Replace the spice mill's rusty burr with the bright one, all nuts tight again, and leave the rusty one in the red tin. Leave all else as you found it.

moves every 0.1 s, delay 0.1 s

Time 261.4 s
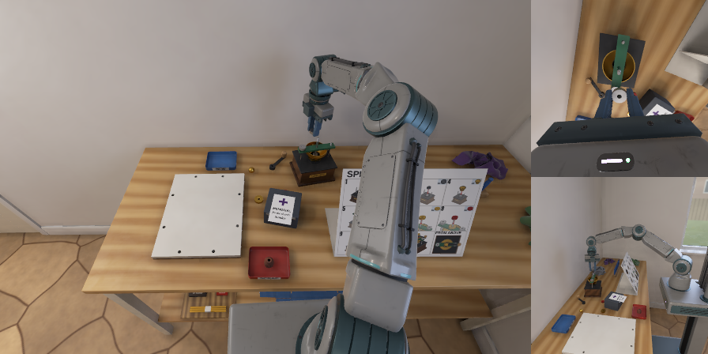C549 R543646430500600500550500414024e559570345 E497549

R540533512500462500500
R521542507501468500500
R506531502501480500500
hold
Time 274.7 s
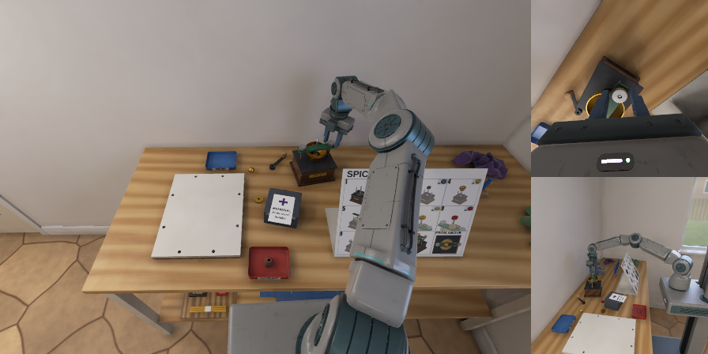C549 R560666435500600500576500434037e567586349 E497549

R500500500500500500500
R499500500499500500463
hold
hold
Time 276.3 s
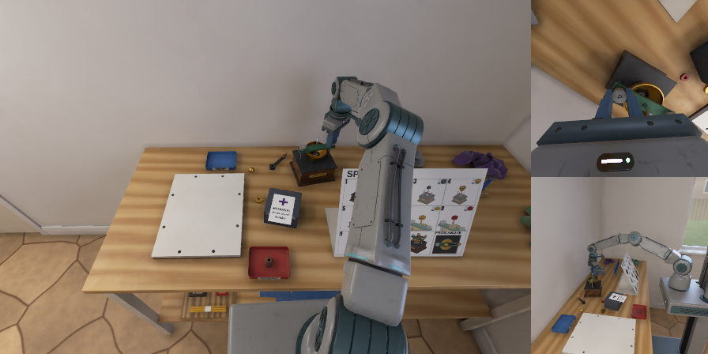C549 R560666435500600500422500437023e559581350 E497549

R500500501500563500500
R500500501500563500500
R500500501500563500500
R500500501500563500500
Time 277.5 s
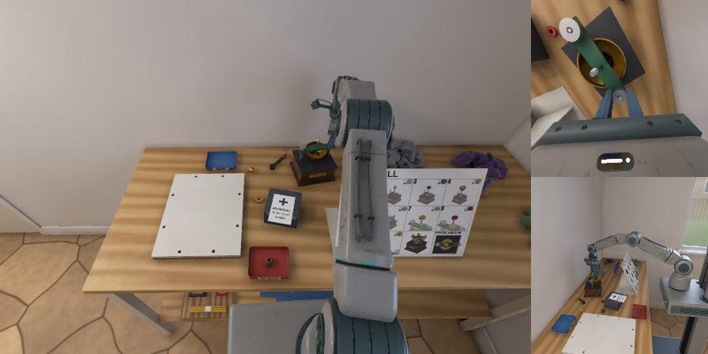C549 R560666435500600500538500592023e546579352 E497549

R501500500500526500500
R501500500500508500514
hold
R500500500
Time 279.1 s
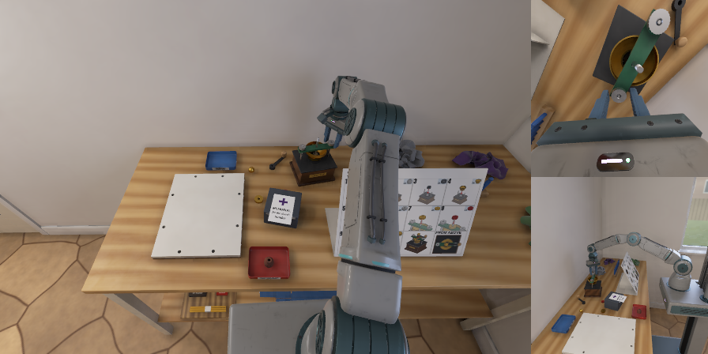C549 R560666435500600500425500566037e552580351 E497549

R500500500501438500500e514501497
R500499500500439500500
R500500500500439500500
R500500500500439500500
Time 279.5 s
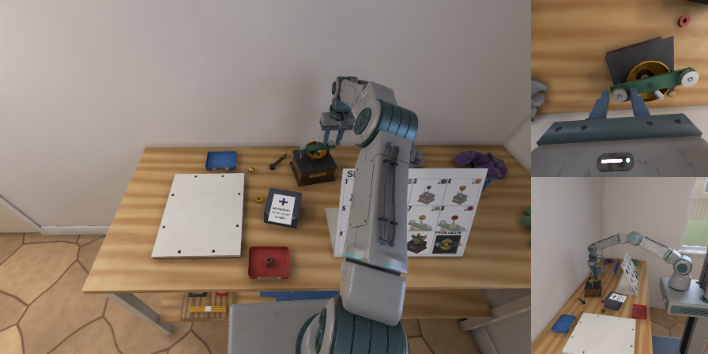C549 R560666435500600500401500486037e557581351 E497549

R500500499500439499500
R500500500500439499500
R500500500500439500500
R500500500500439500500
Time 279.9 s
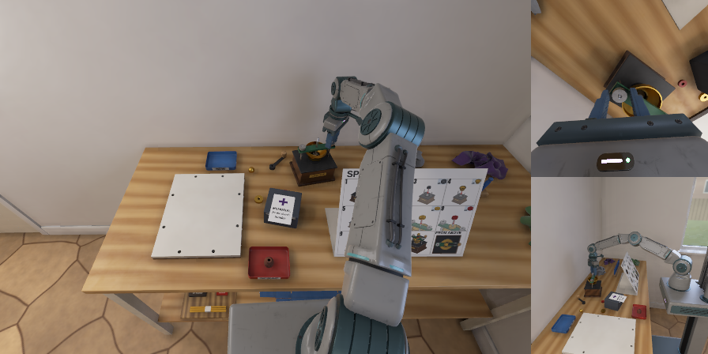C549 R560666435501600500446500416037e561582350 E497549

R500500500500439500500
R500500500500451500500
R500500500500474500500
hold
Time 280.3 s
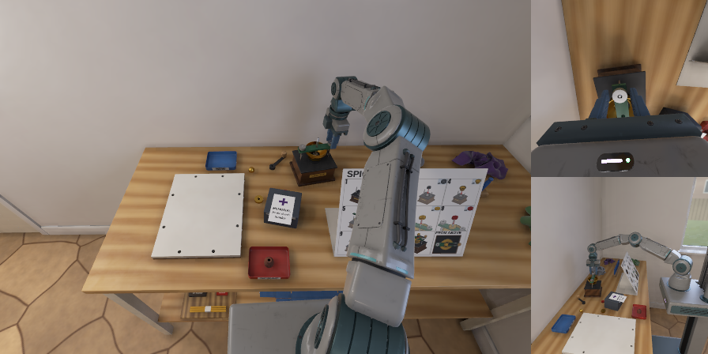C549 R560666435500600500523500403037e564584350 E497549

hold
R500500500500477500500e507504499
R500500500500457500500
R500500500500464500500
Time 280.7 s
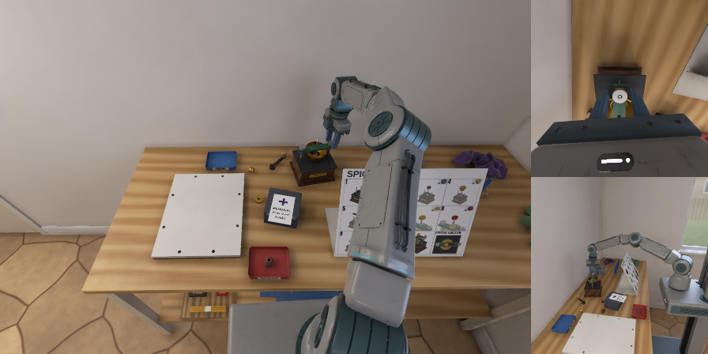C549 R560666435501600500539500408037e565585349 E497549

R499500500500484500500
hold
hold
hold
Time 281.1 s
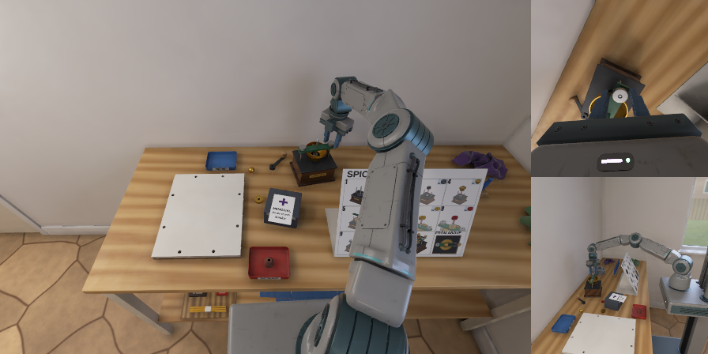C549 R560666435500600500567500426037e566586349 E497549

hold
R500500500500501500463
hold
hold
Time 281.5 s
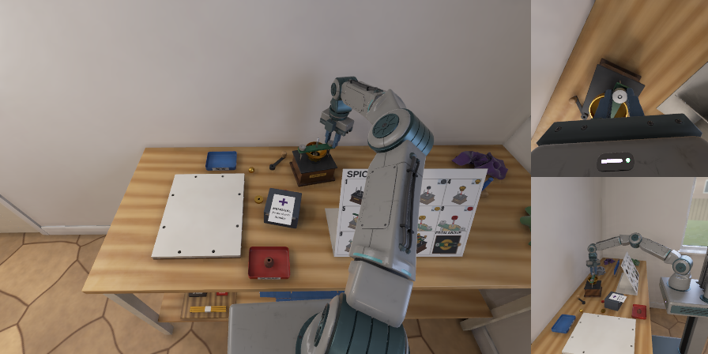C549 R560666435500600500566500425023e566586349 E497549

hold
R500499500500504500500
R500500500500524500500
R500500500500547500500
R500500500500560500500
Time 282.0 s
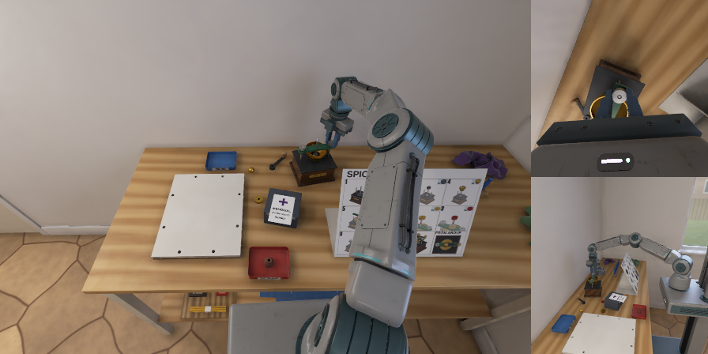C549 R560666435500600500557500418023e566585349 E497549

R500500500500562500500
R500500500500563500500
R500500500500563500500
R500500500500563500500
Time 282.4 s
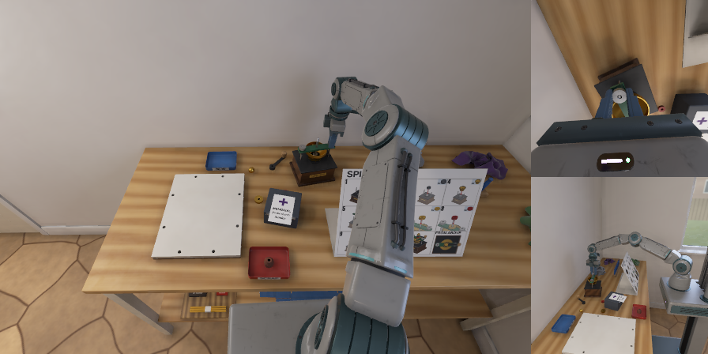C549 R560666435500600500475500403023e562583350 E497549

R500500501500563500500e493498501
R500500501500563500500
R500500501500563500500
R500500501500563500500
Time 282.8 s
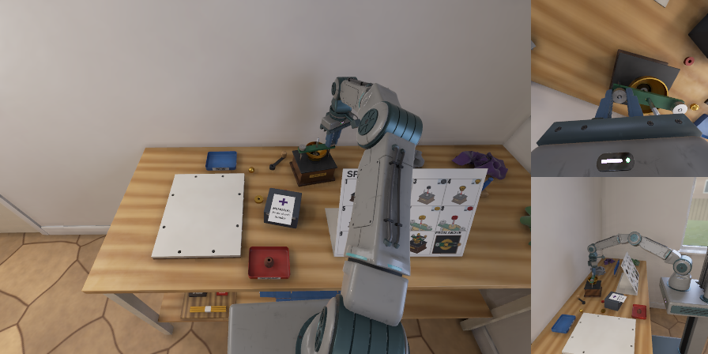C549 R560666435500600500410500457023e559582351 E497549

R500500501500563500500
R500500501500563500500
R500500501500563500500
R500500501500563500500
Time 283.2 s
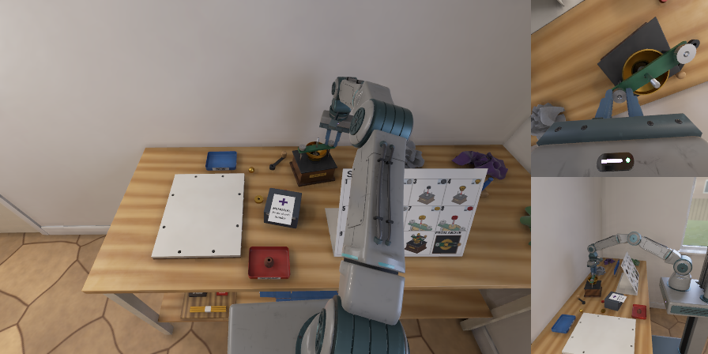C549 R560666435500600500410500543023e554580351 E497549

R500500501500563500500
R501500501500563500500
R501500500500563500500
R501500500500563500500
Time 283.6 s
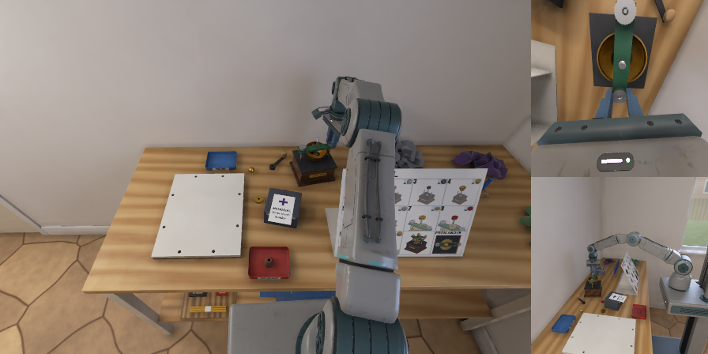C549 R560666435500600500475500597023e549579352 E497549

R501500500500563500500e492500501
R501500500500563500500
R501500500499559500500
R500500500499539500500
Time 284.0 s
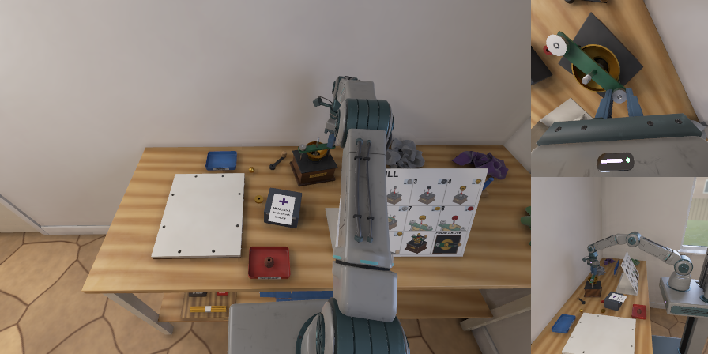C549 R560666435500600500559500581023e545579352 E497549

hold
R500499500500503500500
hold
hold
R501500500500514500500
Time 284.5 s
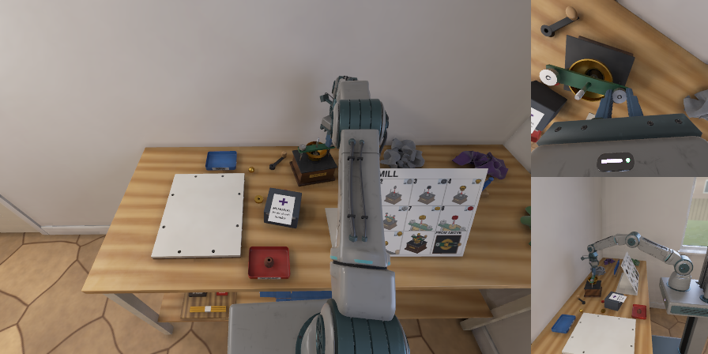C549 R560666435500600500583500556023e543579353 E497549

R501500500500526500500
R501500500500522500500
hold
R501499500500502500500
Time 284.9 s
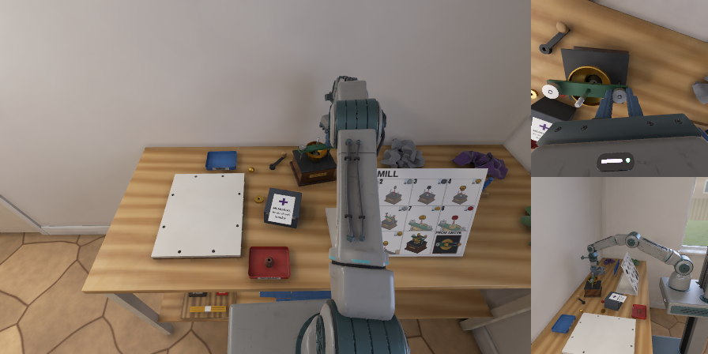C549 R560666435500600500593500536023e542580353 E497549

hold
hold
R500500500500514500500
R500500500500526500500
R500500500500522500500
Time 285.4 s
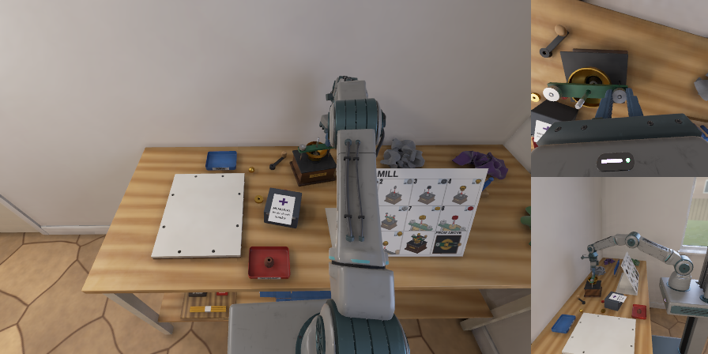C549 R560666435500600500596500529023e542580353 E497549

hold
hold
hold
R501500500500512500500
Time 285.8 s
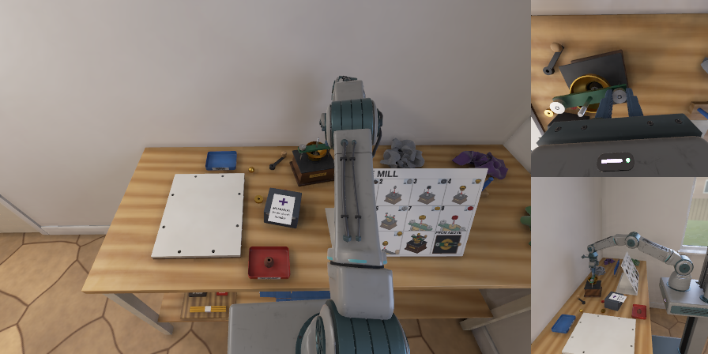C549 R560666435500600500600500510023e541580353 E497549

R501500500500522500500
R501500500500519500500
hold
hold
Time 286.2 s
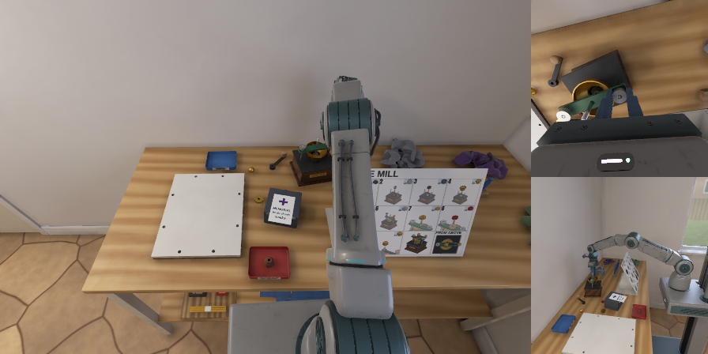C549 R560666435500600500600500490023e540580353 E497549

R500500500500501500500
hold
hold
R500500500500501500521
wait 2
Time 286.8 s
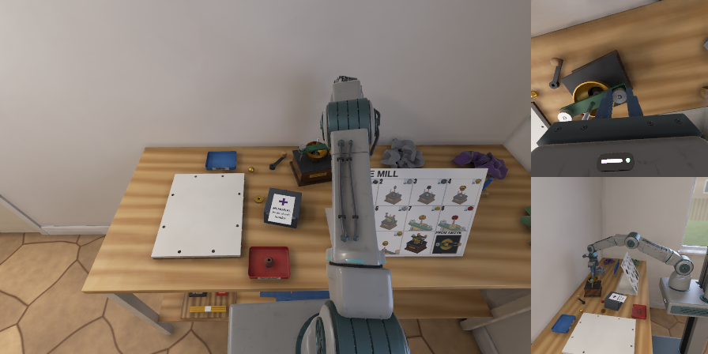C549 R560666435500600500599500488034e540580353 E497549

R500499500
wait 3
R500490500
R500481500500496500500
R499477499500476500500
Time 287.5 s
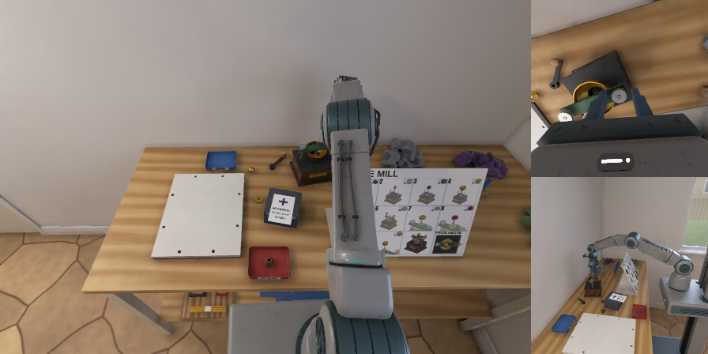C549 R560665435500600500599500488044e539580353 E497549

R498483499500455500500
R497485499500443500500
R495487499500440500500
R493487498500440500500
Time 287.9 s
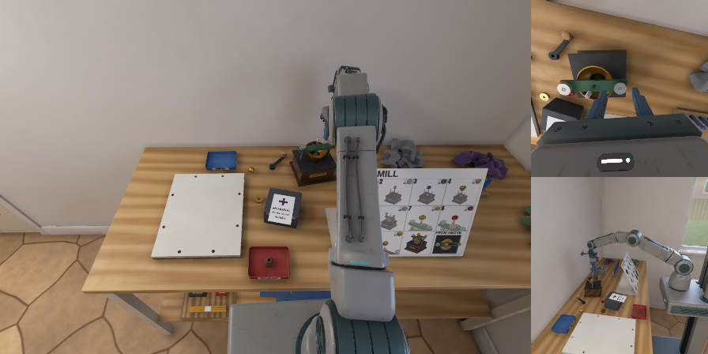C549 R560657435500600500592500538044e541576351 E497549

R492488498500440500500
R491490498500440500500e508492495
R489491498500440500500e508492495
R488492497500440500500e506492495
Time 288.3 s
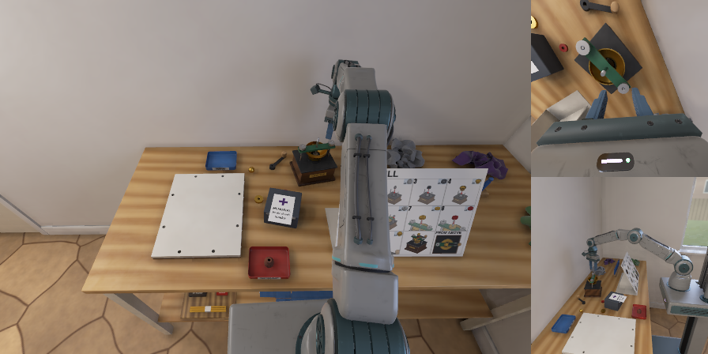C549 R557652434500600500533500594044e544572349 E497549

R487493497500441500500e505493495
R487494497500441500500
R487494497500440500500
R487496497500440500500
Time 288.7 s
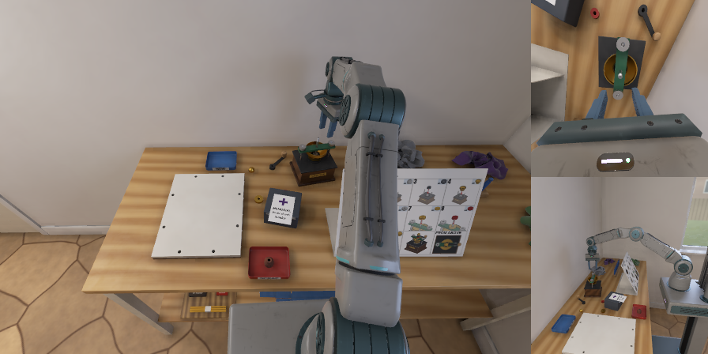C549 R552649433500600500453500588044e546569347 E497549

R486497497500440500500
R486498497500440500500
R486497497500440500500
R486497497500441500500
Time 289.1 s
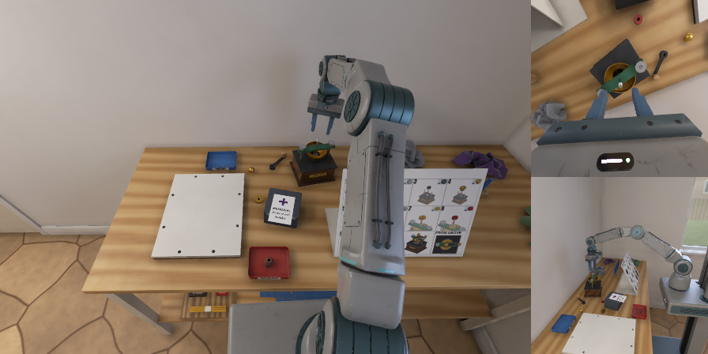C549 R546648432500600500403500523044e548567346 E497549

R486499497500441500500
R486500497500440500500
R486501497500440500500e508502499
R486503497500440499500e509504500
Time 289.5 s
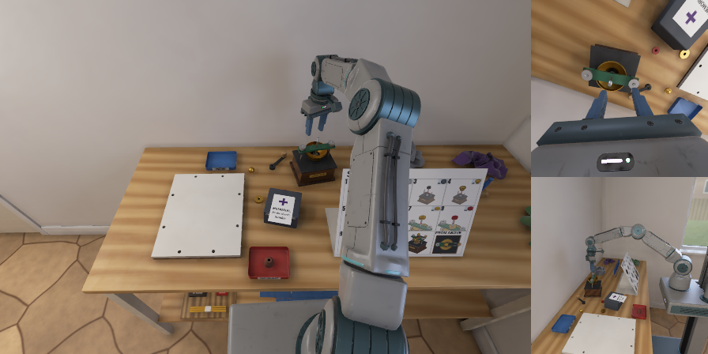C549 R540648431500600500418500443044e550567345 E497549

R487505497500440500500
R488507497500440500500
R490508498500444500500
R494506498500464500500
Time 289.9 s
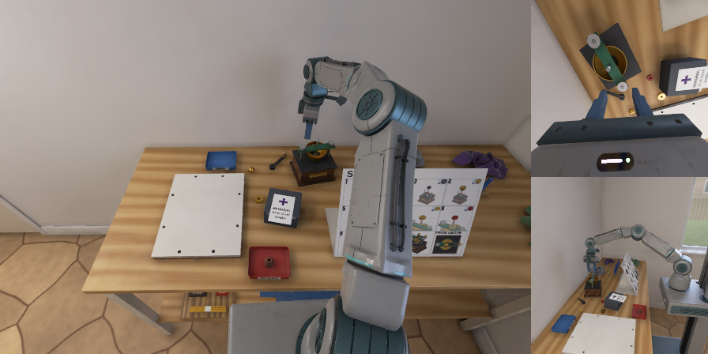C549 R535649430500600500487500401044e553569346 E497549

R498503500500485500500
R500500500
hold
hold
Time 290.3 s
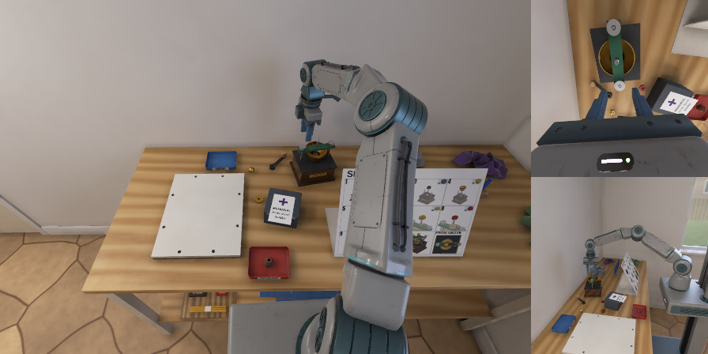C549 R533651429500600500520500402044e554570346 E497549

R498505500500477500500
R496510499500454500500
R496514499500442500500
R498513500500444500500
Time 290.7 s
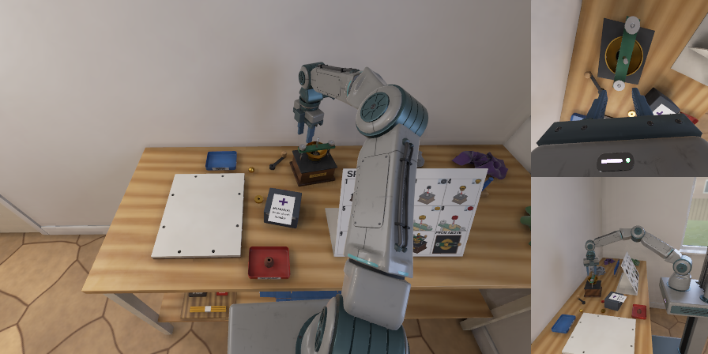C549 R532653429500600500557500418044e555571346 E497549

R499509500500463500500
hold
hold
R500500499500500500500
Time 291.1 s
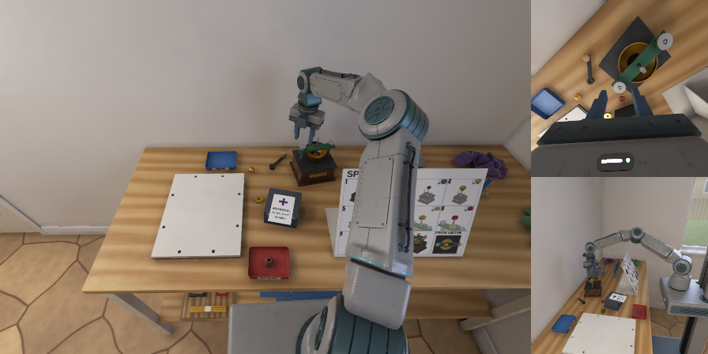C549 R532656429500600500586500449044e558574347 E497549

hold
hold
hold
R500513500
R500526501
